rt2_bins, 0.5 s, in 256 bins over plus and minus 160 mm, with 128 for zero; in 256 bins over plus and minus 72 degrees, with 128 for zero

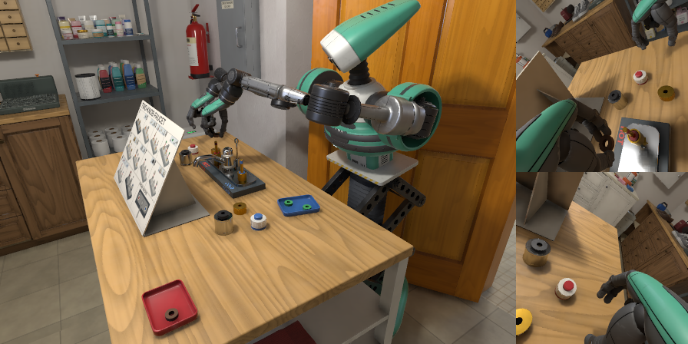R 449 -512 103, 1 1 -100, 95 -31 0, 54, tips 15 12 124, 23 82 126, 7 81 126, -10 40 66, -21 39 59. L 493 -244 147, 0 -1 -100, -67 74 -1, 18, tips 14 -29 124, 24 -62 126, 6 -61 125, -10 -41 59, -21 -41 53. Base. Camera 904 801 519, -43 -79 -43, -87 49 -3

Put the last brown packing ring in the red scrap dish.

0 128 128 128 128 128 128 111 128 128 128 128 128 128 128 128 128 128 128 128 128 128 128 147 218 131 128 128 146 247 127 126 127 128 129 127 128 130 127 128 127 126 128 127 126 128 128 128
